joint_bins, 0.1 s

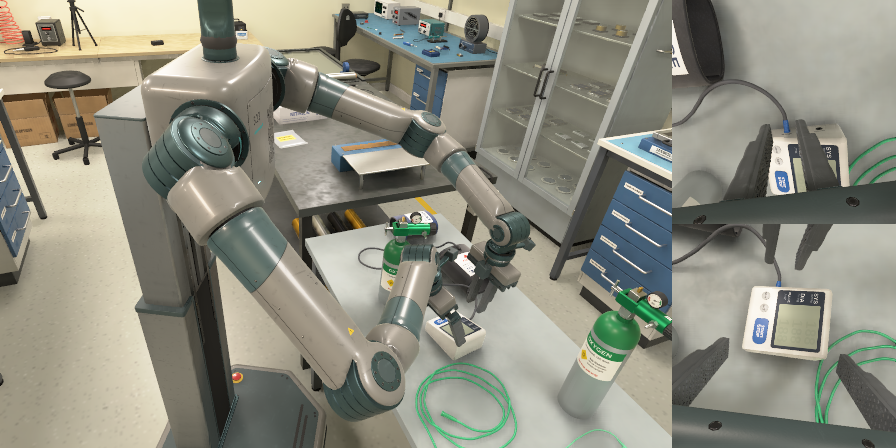R joints 48 27 -80 108 -146 73 -135, 567 -17 95, 35 24 -90, 57 -82 0, 128. L joints 72 11 -99 64 79 -77 -89, 667 70 91, -6 9 -99, 57 -82 -11, 28. Torso joints 889. Base. Camera 358 -835 918, -7 82 -56, 99 11 4

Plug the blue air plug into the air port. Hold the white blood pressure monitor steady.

130 130 129 134 130 132 130 255 131 128 128 129 130 126 128 56 128 128 128 128
